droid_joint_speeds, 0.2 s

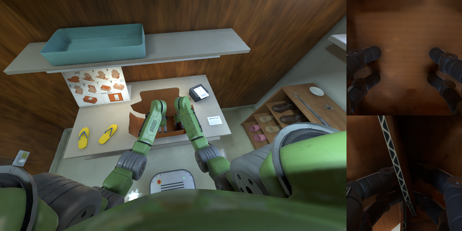R joints -12 -6 37 70 136 125 58, 474 -116 19, 0 0 -100, 0 100 0, 0, tips 19 -2 143, 18 11 146, -18 6 143, -18 -7 144. L joints -25 -6 48 53 141 116 -13, 469 17 18, 0 -1 -100, 100 1 0, 56, tips 18 37 146, 18 -35 147, -18 -39 147, -18 39 147. Torso joints 759. Base. Camera 93 -9 790, 51 -7 -86, -14 -99 0

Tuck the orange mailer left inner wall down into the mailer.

[-0.01, 0.11, -0.12, -0.09, 0.09, -0.15, 0.10, 1.00, 0.000, 0.000, 0.000, 0.000, 0.000, 0.000, 0.000, 0.000, 0.000, 0.000, 0.000, 0.000, 0.01, 0.02, -0.01, -0.02, 0.01, -0.01, 0.00, 0.59, 0.000, 0.000, 0.000, 0.000, 0.000, 0.000, 0.000, 0.000, 0.000, 0.000, -0.005, 0.002, -0.001, 0.000, 0.000, 0.00]
